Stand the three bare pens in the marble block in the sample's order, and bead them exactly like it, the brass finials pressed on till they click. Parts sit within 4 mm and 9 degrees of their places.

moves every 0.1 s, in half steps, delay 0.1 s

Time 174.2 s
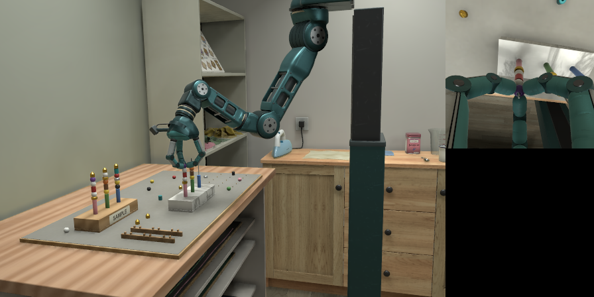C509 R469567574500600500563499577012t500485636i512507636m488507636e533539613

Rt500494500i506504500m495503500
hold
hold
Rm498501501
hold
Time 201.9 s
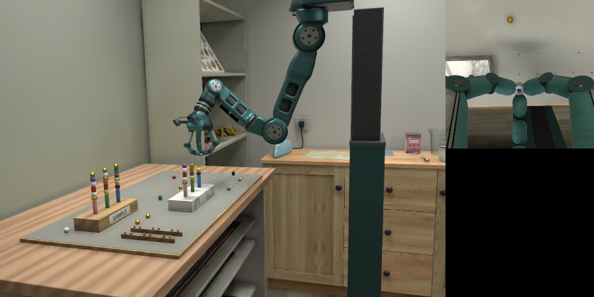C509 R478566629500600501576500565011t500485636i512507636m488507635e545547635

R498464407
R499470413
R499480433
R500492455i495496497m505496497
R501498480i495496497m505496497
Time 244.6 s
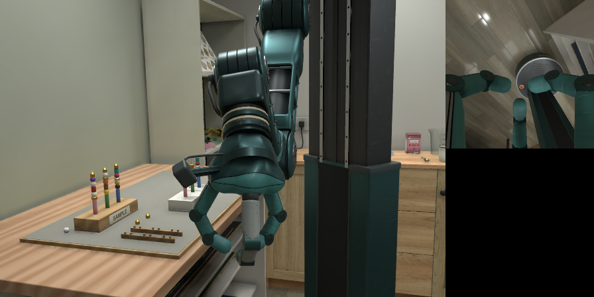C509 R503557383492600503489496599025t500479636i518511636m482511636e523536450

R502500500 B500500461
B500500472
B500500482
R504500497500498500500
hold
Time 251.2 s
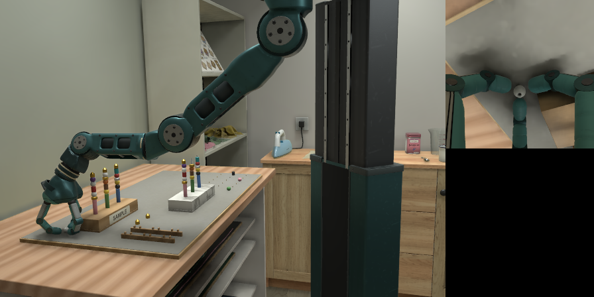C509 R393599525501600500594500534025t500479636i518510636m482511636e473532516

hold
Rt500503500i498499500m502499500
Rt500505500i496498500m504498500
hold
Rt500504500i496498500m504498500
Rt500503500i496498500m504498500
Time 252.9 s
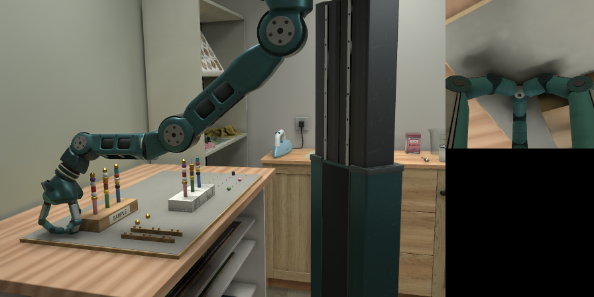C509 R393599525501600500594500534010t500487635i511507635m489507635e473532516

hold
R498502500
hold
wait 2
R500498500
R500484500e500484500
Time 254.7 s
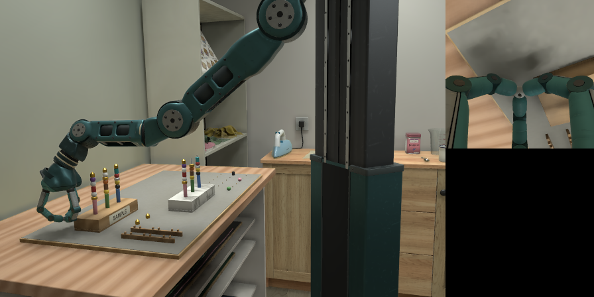C509 R393591525501600500594500534010t500487635i511507635m489507635e473523516

R500464500500502500500
R502446502500504500500
R509420507500508500500
R518404513500512500500
R530402523500514500500i495496497m505496497
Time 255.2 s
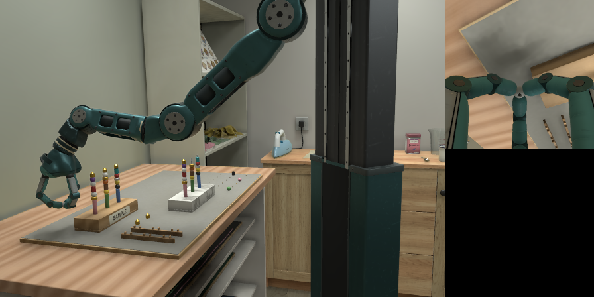C509 R394579526500600500595500531010t500487635i511507635m489507635e474525516

R543408535500516498500
R555418545500516498500i495496497m505496497
R564432554500518498500i495496497m505496497
R573448558500518498500i495496497m505496497
R578462564500518498500i495496497m505496497
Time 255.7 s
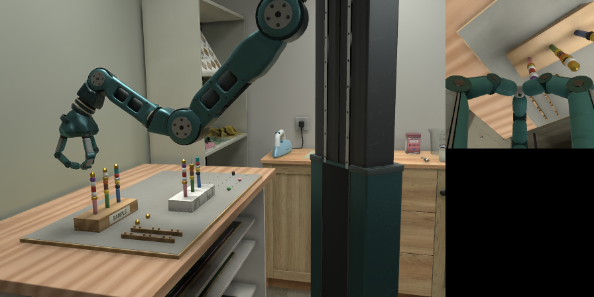C509 R406556535499600500599501517010t500487635i511507635m489506635e479529520

R583476567500518498500i495496497m505496497
R585484569500518498500t500504497i495496496m505496496
R585492569500518498500i495496496m505496496
R585498569502518498500i496496496m505496496
R585504569502516498500i496496497m504496497
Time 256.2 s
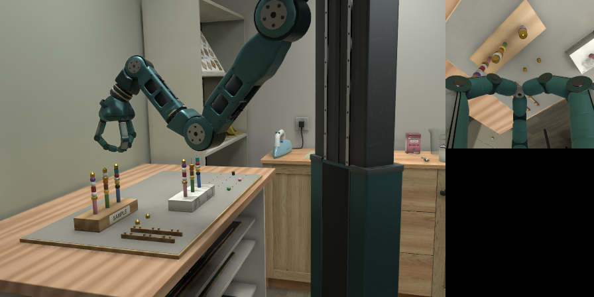C509 R428549553499600500600501500009t500487635i511506636m489506636e489534528

R585508567500516498500i496496497m504496497
R585510569500516500500t500504498i496495497m504496497
R583514569500514500500i496495497m504496497
R583518567500514498500i496495497m504496497
R583520567502512498500i496495496m504496496
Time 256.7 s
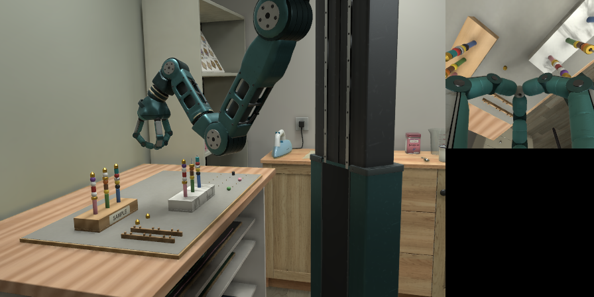C509 R451551571499600500599501485009t500487635i511507636m489506636e502539534

R580520563502512500500i496495496m504496496
R573520558500510500500i496495496m504496496
R556516545500508500500i496495497m504496497
R538512530i496495497m504496497
R517506515i496495497m504496497
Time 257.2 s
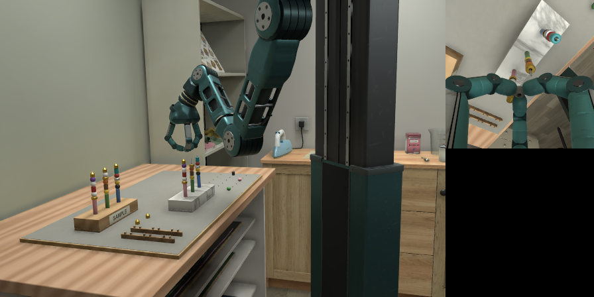C509 R470556587499600500597501475009t500487636i511507635m489506635e514541539

Ri496495496m504495496
Ri496495496m504495496
Ri496495497m504495497
Ri496495497m504496497
Ri496495497m504496497
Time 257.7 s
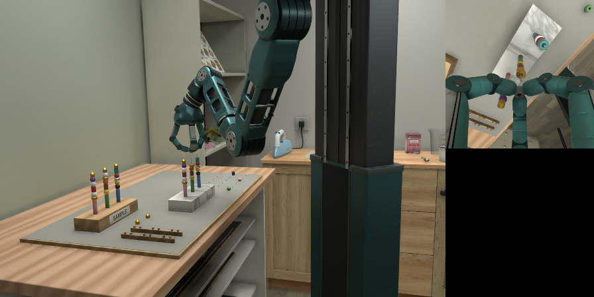C509 R473557589500600500597500475009t500487636i511507635m489506635e515541539

R502504498i496495497m504495497
R502512498t500505497i496495497m504495497
R504520497i496495496m504495497
R504524497i496495496m504495496
R502522500i496495496m504495496
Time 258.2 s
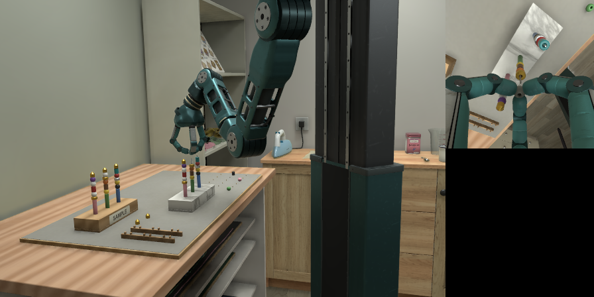C509 R473559589500600500597500475009t500487635i511507636m489507636e515542538

R500516500i496495496m504495496
R500510500i496495497m504495497
Ri496495497m504495497
Ri496495497m504495497
Ri496495496m504495496
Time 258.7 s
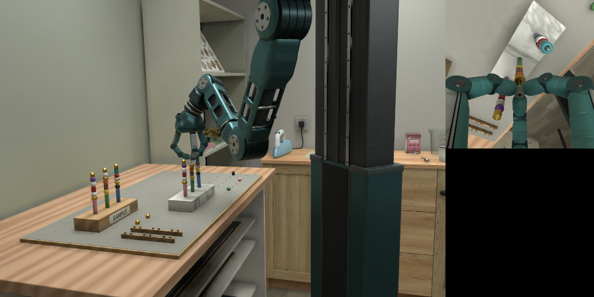C509 R473563588500600500597500475009t500487635i511507636m489506636e517543536

Ri496495496m504495496
Ri496495496m504495496
Ri496495497m504495497
R500508500i496495497m504495497
R500518500i496495497m504495497
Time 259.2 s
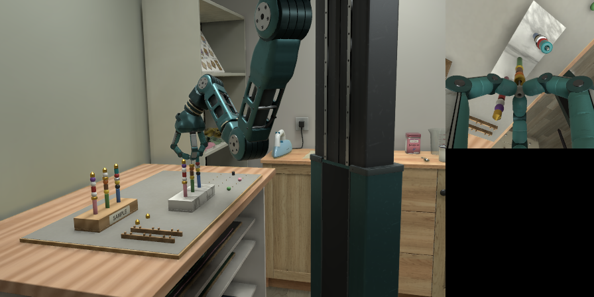C509 R473563588500600500597500475009t500487635i511507636m489506635e517543536

R500520500i496495496m504495496
R500514500t500503498i497496497m503496497
R500508500t500501499i499499499m501499499
Rt500499500i501500500m499500500
Rt500499500i501501500m499501500
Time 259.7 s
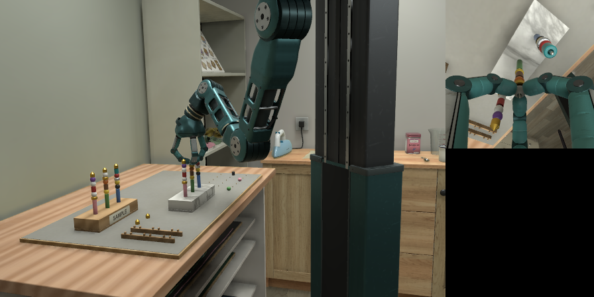C509 R473567588500600500597500475010t500487635i512507636m489507636e517544534

Rt500498500i502501500m498501500
Rt500498500i502501500m498501500
Rt500494500i505503500m495503500
hold
hold
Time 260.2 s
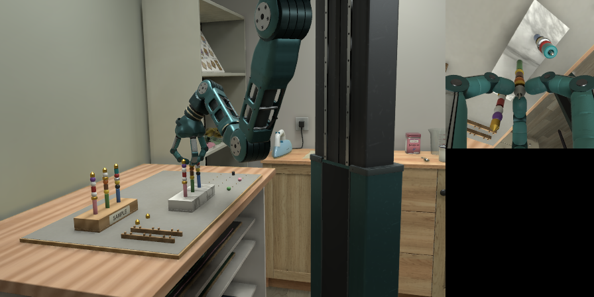C509 R473567589500600500597500475017t500483636i515509636m485508636e517544534

hold
hold
Rt500499501
hold
hold
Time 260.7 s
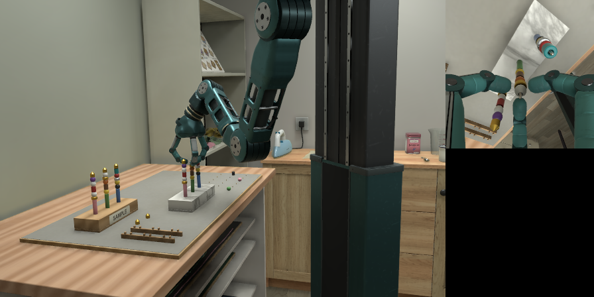C509 R473567589500600500597500475025t500479636i518510636m482510636e517544534

hold
hold
R500484498
R497466496
R490454490500496500500
R480454477500490498500
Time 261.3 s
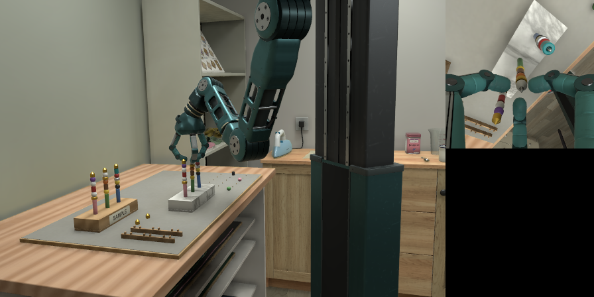C509 R473562588500600500597501475025t500478637i518510636m482510636e516542536

R461466452500484498500
R443484429500478500500
R435510418500474500500
R435534418498474500500
R440554425498474500500
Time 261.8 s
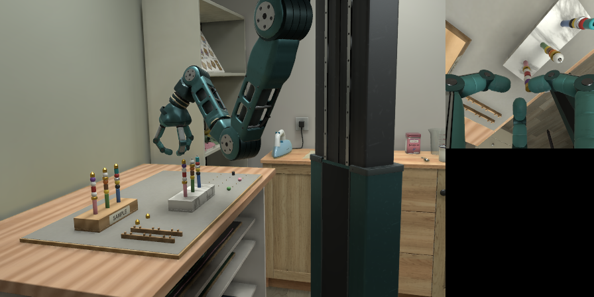C509 R461558574500600501600500491025t500478637i518510636m482510636e510542533

R446566432500474500500
R451578441500474502500
R458584446498476502500
R464590454498478502500
R471588462500480502500
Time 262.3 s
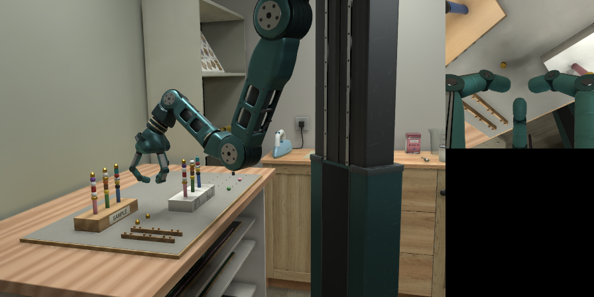C509 R447576557500600500599500515025t500478637i518510636m482510636e511546521

R482570477500484502500
R492546489500490500500
R498524498
R500508500
hold
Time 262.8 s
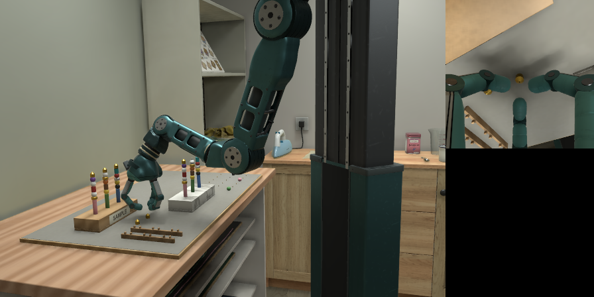C509 R443592551501600500596499527025t500478637i518510636m482510636e512548518

hold
hold
R500510500
R500522500
R500528500
R498526500500500502500
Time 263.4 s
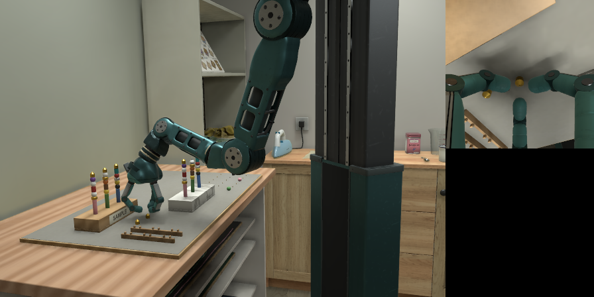C509 R443594551500600500596500526025t500478637i518510636m482510636e512548518

R500522500
R500514500
hold
R500502500
Rt500503500i498499500m502499500
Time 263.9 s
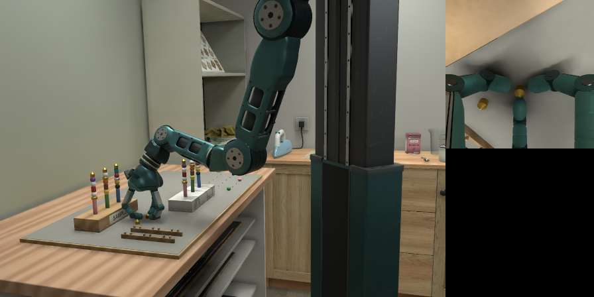C509 R443599551499600500596500526025t500479636i518510636m482510636e513548517

Rt500505500i496498500m504498500
hold
Rt500504500i496498500m504498500
Rt500504500i496498500m504498500
Ri496498500m504498500
Rt500504500i496498500m504498500
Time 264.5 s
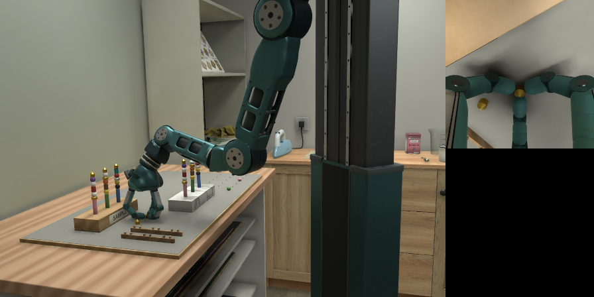C509 R443599551499600500596500526014t500485636i513508636m487508636e513548517

Rt500504500i496498500m504498500
Rt500501499i498499498m502499498
Rt500503497i494497495m506497495
Rt500506495i491495492m509495492
Ri491495493
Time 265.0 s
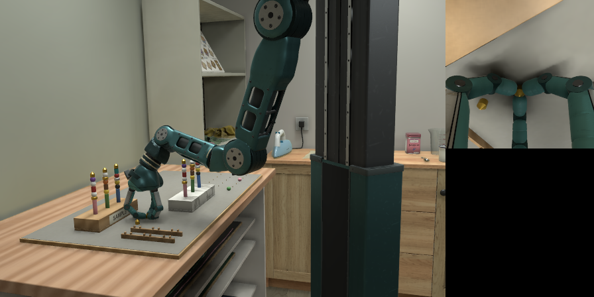C509 R443599551500600500596500526009t500487636i511506635m489506635e513548517

hold
hold
R500492500t500509494i487493490m513492490
R500482500500502500500t500511492i485491487m516491487
R500462502500504500500i484491487
R505444507500508500500
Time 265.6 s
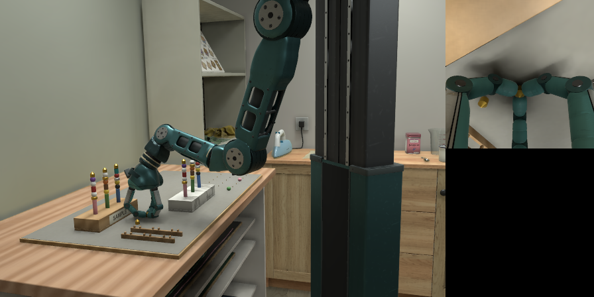C509 R443596551500600500597500525008t500488635i510506635m489506635e513548517

R516422520500516500500
R526410532500522500500
R534408545500524498500
R541412552498526498500
R547420559500528498500
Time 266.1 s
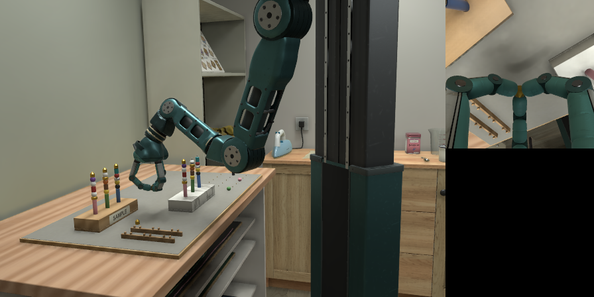C509 R448577558499600500599501511007t500488635i510506635m489506635e512547521

R552428564500528498500
R557438569500526498500
R559450573500524500500
R562468577500524500500
R562482575500520498500
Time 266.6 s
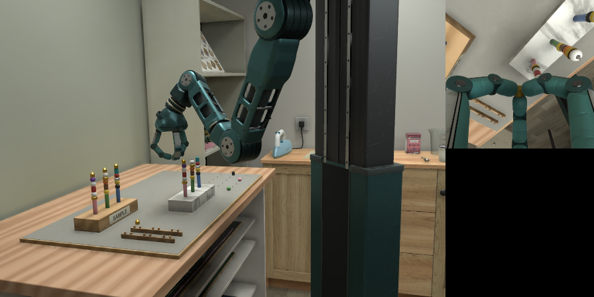C509 R462559575499600500599501487007t500488635i510506635m489506635e511543532

R547494559502514498500
R531502539502508500500
R513504518502504500500
hold
hold
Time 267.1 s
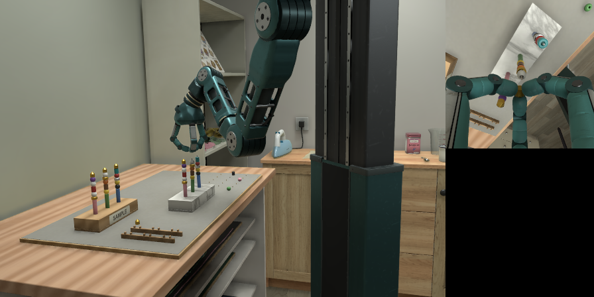C509 R473557589499600500597501475007t500488635i510506635m489506635e515541539

hold
R502508502
R505518503
R504524501
R502524500
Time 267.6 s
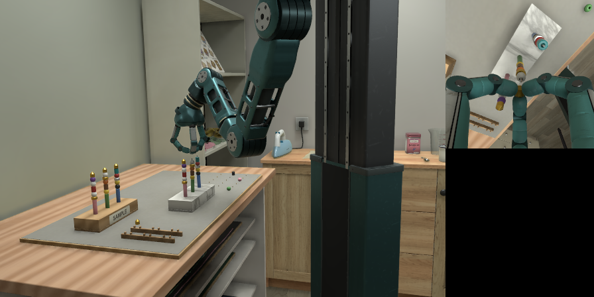C509 R473559589500600500597500475007t500488635i510506635m489506635e515541538

R500520500
R500514500
hold
hold
hold
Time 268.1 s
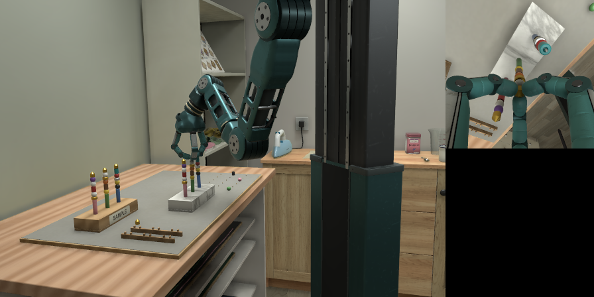C509 R473563589500600500597500475007t500488635i510506635m489506635e517543536

hold
hold
Ri484492487m516491486
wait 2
R499502496
R497504496
R497508496
R500512498
R500516500
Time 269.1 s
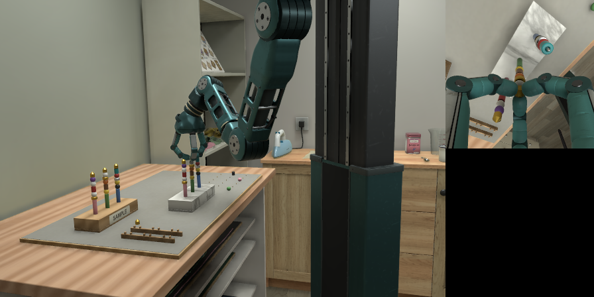C509 R473564589500600501597500475007t500488635i510506635m489506635e517543535

R500518500
R500508500
R500500498498500498500
R498498500
hold
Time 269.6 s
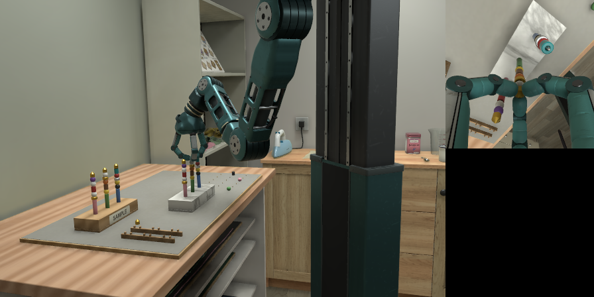C509 R473564588500600501597500475007t500488634i510506634m489506635e517543535

hold
hold
R500496500
R500494500
R498492500t500510493i484492488m517491486
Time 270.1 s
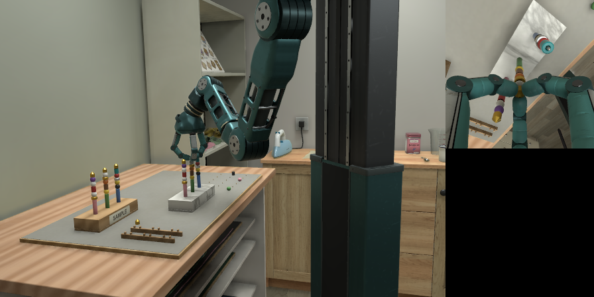C509 R473564588500600500597500475007t500488635i510506635m489506635e516543536

R500494500
R500496500
hold
R500498500
Ri484492488m517491486
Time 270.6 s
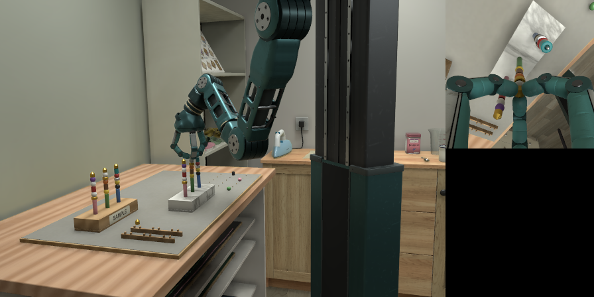C509 R473563588500600500597500475007t500488635i510506635m489506635e516543536

Ri484492488m517491486
Ri484492488
Ri484492488
Ri484492488
Ri484492488
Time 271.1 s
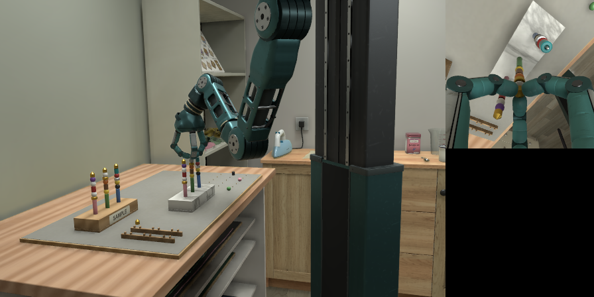C509 R473563588500600500597500475007t500488635i510506635m489506635e516543536

Ri484492488
Ri484493488
R498502500501500508500i484493488
R496502501505500515500i484493488
R498506500505500515500i484493488
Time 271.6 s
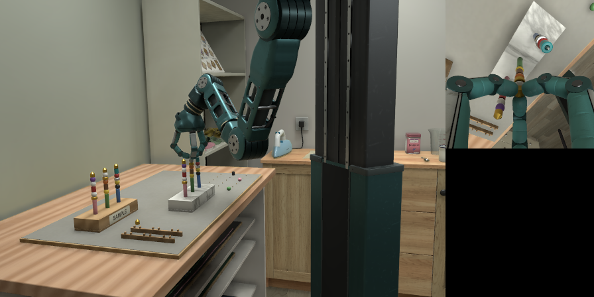C509 R473563589498600501597502475007t500488635i510506635m489506635e517543536

R500508500501500508500t500509492i485493489m516492487
R500506500t500505497i493497496m508496495
Rt500500499i499500500m501500500
Rt500499500i501500500m499500500
Rt500499500i502501500m498501500
